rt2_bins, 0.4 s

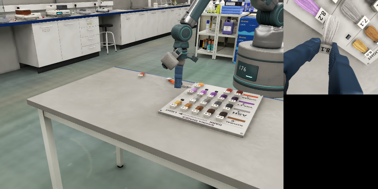R 648 26 66, 6 7 -100, 63 77 9, 25. Base. Camera 1277 928 478, -40 -83 -39, -90 43 0

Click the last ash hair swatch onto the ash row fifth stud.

0 129 150 128 127 128 222 255 128 128 128
